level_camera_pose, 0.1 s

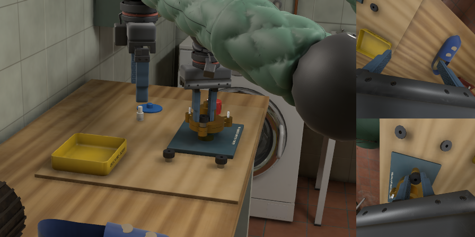R 76 454 1319, 0 100 0, -96 0 -27, 24. L -60 306 1046, 0 100 0, 14 0 -99, 110. Camera 553, 1 33 94, 100 -4 0
R519613580500600500404500473024 L485576511500600500514500401110

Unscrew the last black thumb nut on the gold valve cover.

R519614580500600500431500428018 L485576512
